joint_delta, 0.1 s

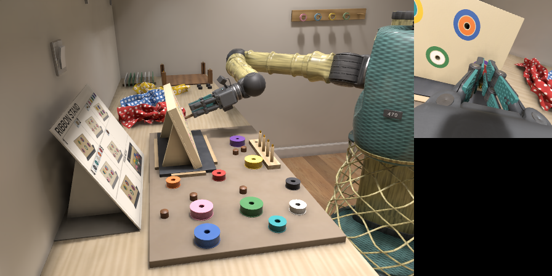R joints 109 88 69 136 -161 -87 91, 639 -553 914, 72 -61 -34, -64 -77 0, 8. Torso joints 457. Base. Camera 1474 235 1262, -70 -61 -37, -65 76 -2

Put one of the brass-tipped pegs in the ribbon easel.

R499500499495498506500492
